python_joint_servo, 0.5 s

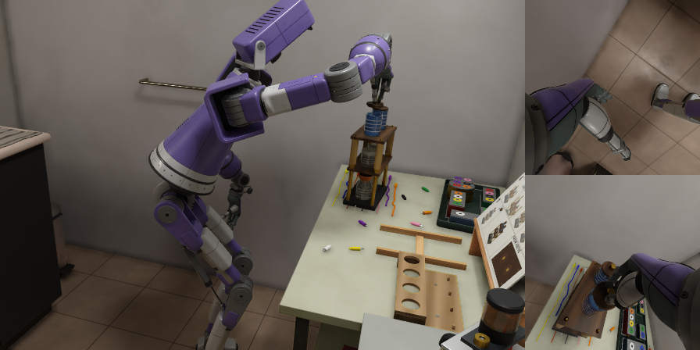R joints 138 22 -84 82 104 -69 6, 543 47 1160, -1 -1 -100, 53 85 -1, 7, tips 15 36 124, 24 60 125, 5 57 125, -10 43 56. L joints -5 23 14 63 43 -59 19, 17 366 485, -53 -61 -59, -30 -52 80, 96, tips 15 12 123, 21 -106 124, 4 -106 125, -13 -107 122. Torso joints 406. Base. Camera 71 -1608 1512, 5 93 -37, 100 -3 5
right.servo_j([2.411, 0.382, -1.475, 1.430, 1.810, -1.200, 0.100])
right.gripper.move(0.007)
right.move_thumb(0.015, 0.036, 0.124)
right.move_index(0.024, 0.060, 0.125)
right.move_middle(0.005, 0.057, 0.125)
right.move_ring(-0.010, 0.043, 0.056)
left.servo_j([-0.079, 0.409, 0.239, 1.107, 0.753, -1.032, 0.338])
left.gripper.move(0.096)
left.move_thumb(0.015, 0.012, 0.123)
left.move_index(0.021, -0.106, 0.124)
left.move_middle(0.004, -0.106, 0.125)
left.move_ring(-0.013, -0.107, 0.122)
torso.move(0.406)
base.move(0.000, 0.000, 0.000)

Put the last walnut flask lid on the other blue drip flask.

right.servo_j([2.416, 0.375, -1.515, 1.437, 1.811, -1.153, 0.107])
right.gripper.move(0.000)
right.move_thumb(0.016, 0.052, 0.119)
right.move_index(0.022, 0.051, 0.121)
right.move_middle(0.005, 0.050, 0.122)
right.move_ring(-0.010, 0.042, 0.056)
left.servo_j([-0.083, 0.410, 0.241, 1.117, 0.754, -1.036, 0.341])
torso.move(0.405)
